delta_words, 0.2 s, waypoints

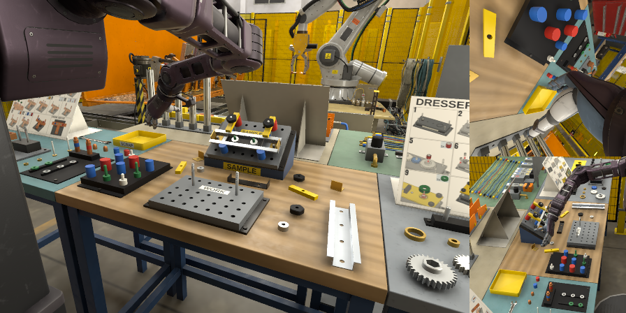R -227 211 943, 6 51 86, -81 53 -26, 81, tips 13 -10 103, 18 89 104, 3 90 105, -11 90 102, -24 88 86. Base. Camera 366, 1 34 94, 100 -2 0

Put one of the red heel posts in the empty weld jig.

R left 22 down 20 near 37 tipnear 20 cw 11 tipleft 7t500500500i500500500r500500500l500500500 B500500500
